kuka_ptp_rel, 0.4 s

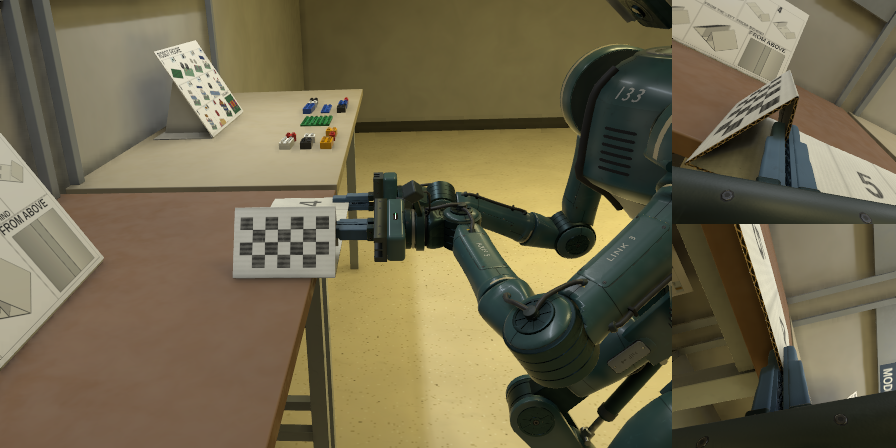R joints 2 11 -7 113 -16 -26 116, 566 -233 4, 100 0 -1, 1 -1 100, 2. L joints 51 25 -78 110 -33 -80 -83, 557 51 55, 100 0 0, 0 -97 23, 2. Torso joints 286. Base. Camera 456 958 414, 9 -93 -36, -100 -8 -4

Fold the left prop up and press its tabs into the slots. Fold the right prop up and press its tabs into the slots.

R: GRIP(0.0)
L: PTP_REL {A1 2.14, A2 -0.62, A3 -4.11, A4 -1.70, A5 0.07, A6 -1.35, A7 -5.72}
L: GRIP(0.0)
